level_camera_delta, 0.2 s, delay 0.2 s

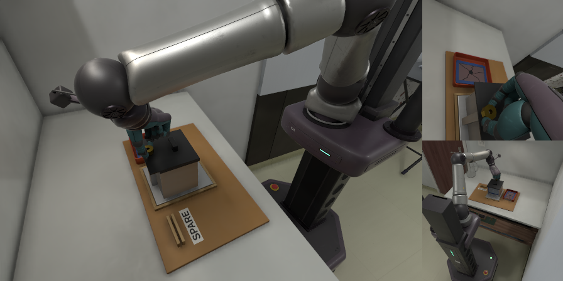R -135 346 387, -1 100 0, 13 0 99, 10, tips 15 29 123, 15 63 125, 7 45 63, -10 43 56, -22 42 51. Camera 1240, 2 63 77, 100 -3 0

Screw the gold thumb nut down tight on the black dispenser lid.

R500501498500514498510t500492500i500510500m500500501r500500501l501499500
